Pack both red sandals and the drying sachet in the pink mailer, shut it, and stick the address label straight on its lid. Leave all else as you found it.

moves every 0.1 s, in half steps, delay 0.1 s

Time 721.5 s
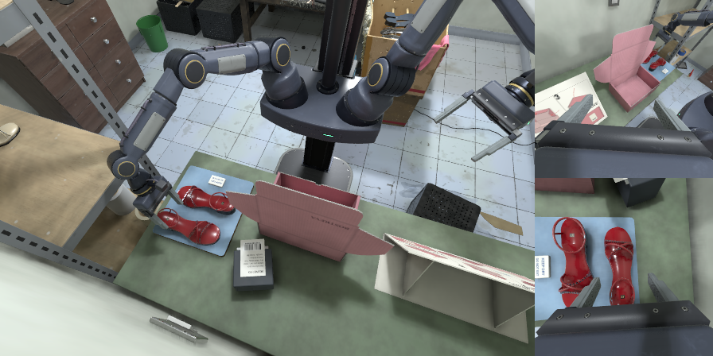C559 R415702337532592476469486406085e440618412 L602628347427561470458493590110e618567436

R513550501501502502500
R514570499
R507566500
R505564504
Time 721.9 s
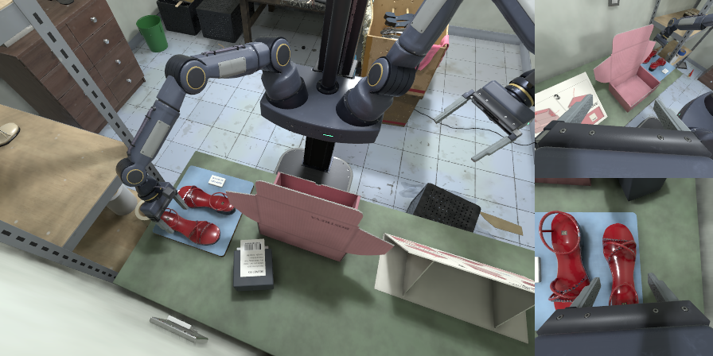C559 R417712336531592477469487406085e440622411 L602628347427561470458493590110e618568436

R502556503
R502546503
R501536504
R502520506
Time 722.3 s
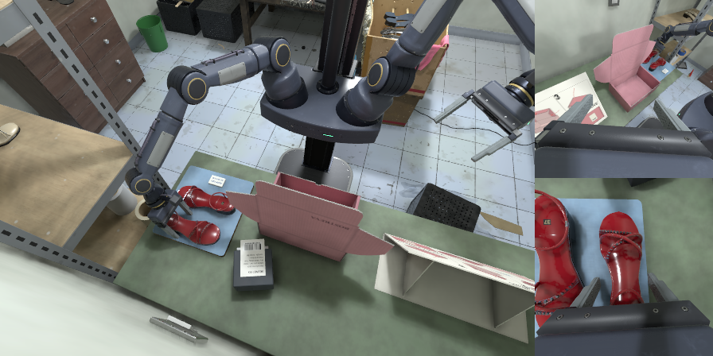C559 R418723336531592476469487406085e439629409 L602628347427561470458493590110e618567436

hold
R501500504
R501500504499500498492
hold
